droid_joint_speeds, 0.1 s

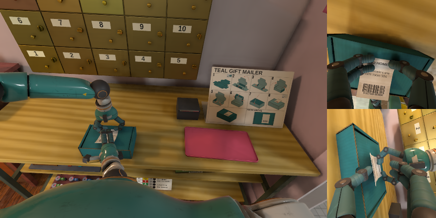R joints 20 -6 -45 111 -40 -50 48, 453 116 106, 89 36 -28, 35 -14 93, 38, tips 0 -28 145, 12 26 146, -12 26 147. L joints 103 47 -94 87 -88 68 -22, 535 113 65, 3 0 -100, 9 -100 0, 26, tips 0 22 130, 12 -21 131, -12 -21 131. Torso joints 435. Base. Camera 19 -77 651, 75 -7 -66, -6 -100 4

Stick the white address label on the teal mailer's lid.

[0.06, 0.61, 0.03, 0.57, 0.88, -0.03, -0.38, 0.71, 0.000, 0.000, 0.000, 0.000, 0.000, 0.000, 0.000, 0.000, 0.000, 0.00, -0.02, 0.00, -0.02, 0.00, 0.01, 0.00, 0.76, 0.000, 0.000, 0.000, 0.000, 0.000, 0.000, 0.000, 0.000, 0.000, 0.000, 0.000, 0.000, 0.00]
